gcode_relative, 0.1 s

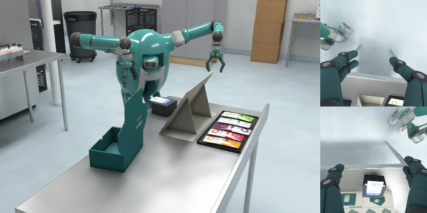R 369 -261 164, 9 9 -99, -64 77 1, 126, tips 0 -73 146, 12 72 146, -12 72 147. L 359 379 164, 0 -1 -100, 71 70 0, 67, tips 0 43 146, 12 -41 147, -12 -41 147. Base. Camera 2230 -987 797, -83 42 -37, 44 90 1

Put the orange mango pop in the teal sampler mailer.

T2 G91 G1 X0.0 Y0.0 Z0.0 A0.0 B0.0 C0.0 S67.2
M100 (base) -0.8 13.7 -1.6
